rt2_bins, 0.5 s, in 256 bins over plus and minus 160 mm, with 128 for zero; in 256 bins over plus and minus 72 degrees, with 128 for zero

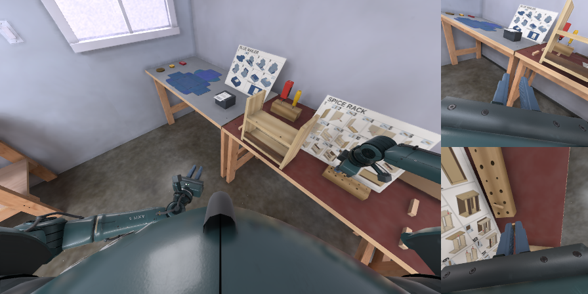R 448 -500 904, 27 -17 -95, -65 70 -31, 6. L 464 102 878, 95 -24 -19, -25 -97 0, 20. Base. Head 0 49. Camera 107 0 1431, 66 0 -75, 0 -100 0

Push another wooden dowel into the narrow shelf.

0 140 212 167 96 128 161 254 128 128 128 128 128 128 209 128 128 128 128 128
